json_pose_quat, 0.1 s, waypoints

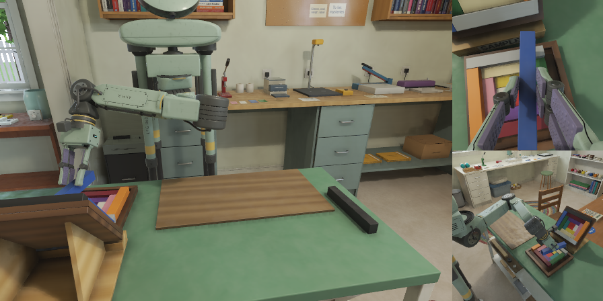R 613 -278 114, 55 -14 -82, -26 -97 0, 24. Camera 1313 30 450, -92 14 -37, 16 99 -1
{"arm": {"position": [0.613, -0.278, 0.114], "rotation": [0.037, 0.946, -0.124, 0.297], "gripper": 0.024}}

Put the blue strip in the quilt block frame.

{"arm": {"position": [0.610, -0.307, 0.111], "rotation": [0.025, 0.950, -0.084, 0.299], "gripper": 0.018}}
